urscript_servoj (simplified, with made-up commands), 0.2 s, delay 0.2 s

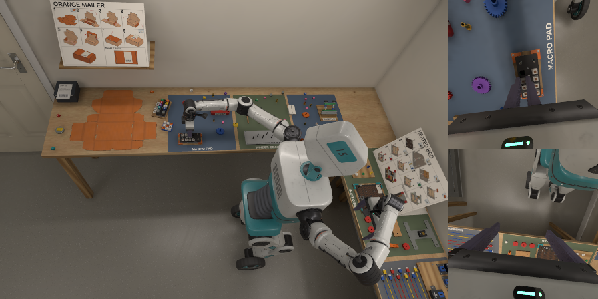R joints -11 136 45 120 -38 86 -128, 303 -217 1064, 0 0 -100, 0 100 0, 128. L joints 99 131 73 58 -80 -96 -8, -465 439 837, 0 -1 -100, 0 -100 1, 14. Torso joints 275. Base. Camera -496 -582 2394, 13 50 -86, 99 -8 10
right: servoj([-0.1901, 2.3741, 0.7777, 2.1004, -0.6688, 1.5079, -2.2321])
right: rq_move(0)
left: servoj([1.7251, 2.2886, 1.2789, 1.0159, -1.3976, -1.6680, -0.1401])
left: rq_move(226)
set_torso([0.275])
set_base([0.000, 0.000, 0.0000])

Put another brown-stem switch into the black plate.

left: servoj([1.7304, 2.2876, 1.2790, 1.0190, -1.3966, -1.6617, -0.1417])
left: rq_move(197)
